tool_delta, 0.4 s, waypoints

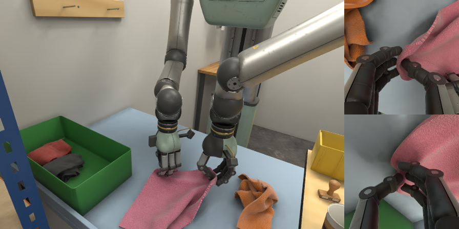R 0 462 533, -1 100 -8, 49 -6 -87, 1, tips 0 -6 142, 23 2 143, 0 13 147, -23 3 144. L 144 425 472, 0 100 0, -100 0 -7, 5, tips 0 8 142, 23 -8 145, 0 -15 147, -23 -8 145. Base. Camera 506, 2 44 90, 100 -5 0

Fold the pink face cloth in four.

R498501477497495504499t500509495i500499500m500489496r500499499 L507506492501500497495t500490495i500504499m500509497r500503499 B500500500
